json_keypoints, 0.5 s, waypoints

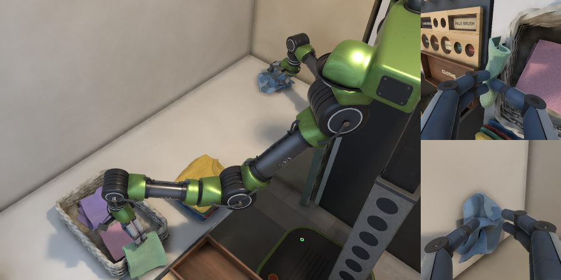R 586 -396 922, 64 -4 -77, 77 -6 64, 33, tips 0 -26 146, 12 24 147, -12 24 147. L 433 621 945, -50 4 -86, 86 -6 -51, 0, tips 0 7 141, 12 -9 145, -12 -9 145. Base. Camera -140 978 2050, 44 -54 -72, -77 -64 1
{"right": {"points": [509.4, -390.9, 1014.5, 565.7, -394.4, 905.3, 606.5, -397.6, 939.5], "thumb": [0.0, -25.9, 146.0], "index": [11.5, 24.3, 146.8], "middle": [-11.5, 24.4, 147.0]}, "left": {"points": [493.5, 616.8, 1048.3, 441.6, 620.5, 939.7, 424.4, 621.7, 949.8], "thumb": [0.0, 6.7, 141.3], "index": [11.5, -9.5, 145.1], "middle": [-11.5, -9.0, 144.9]}, "base": [0.0, 0.0, 0.000]}

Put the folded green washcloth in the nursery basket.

{"right": {"points": [509.2, -391.0, 1014.6, 565.5, -394.5, 905.4, 606.4, -397.7, 939.6], "thumb": [0.0, -26.0, 145.9], "index": [11.5, 24.4, 146.8], "middle": [-11.5, 24.6, 146.9]}, "left": {"points": [595.3, 610.2, 1020.2, 542.4, 613.5, 912.1, 525.2, 614.6, 922.3], "thumb": [0.0, -14.9, 128.3], "index": [11.5, 11.5, 134.1], "middle": [-11.5, 10.8, 134.5]}, "base": [0.0, -0.1, -0.001]}
